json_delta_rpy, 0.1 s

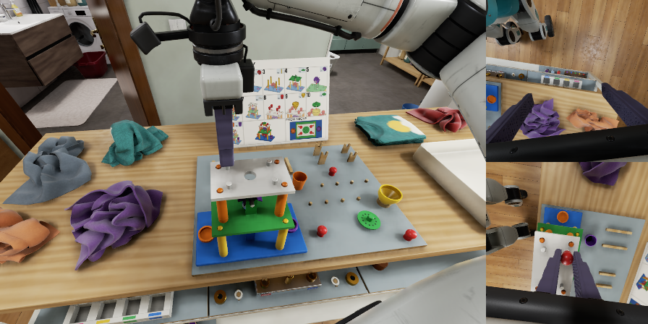R 430 -128 262, 0 0 -100, 96 -29 0, 22. L 330 329 355, 0 0 -100, 0 100 0, 128. Base. Head -24 43. Camera 146 -34 519, 67 -30 -68, -41 -91 0

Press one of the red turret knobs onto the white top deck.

{"right": {"position": {"x": -0.1, "y": 0.6, "z": -3.9}, "grip": 0.00}}
